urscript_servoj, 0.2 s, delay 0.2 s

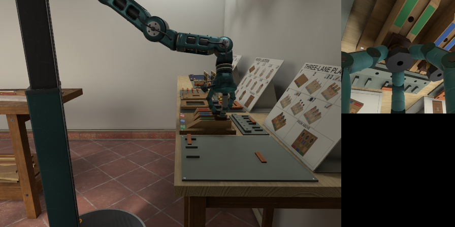R joints 33 45 37 -25 -79 -95, 513 -295 80, 11 24 -96, 39 88 26, 32, tips 0 -24 152, 22 12 152, -20 12 152. Torso joints 841. Base. Camera -27 -1055 321, 38 89 -26, 92 -39 -1
servoj([0.5845, 0.7821, 0.6524, -0.4345, -1.3704, -1.6599])
rq_move(201)
set_thumb([0.000, -0.024, 0.152])
set_index([0.022, 0.012, 0.152])
set_middle([-0.020, 0.012, 0.152])
set_torso([0.841])
set_base([0.000, 0.000, 0.0000])

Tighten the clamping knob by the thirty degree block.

servoj([0.5835, 0.8369, 0.5398, -0.3222, -1.6689, -0.8227])
rq_move(226)
set_thumb([0.000, -0.012, 0.147])
set_index([0.008, 0.003, 0.145])
set_middle([-0.007, 0.004, 0.146])
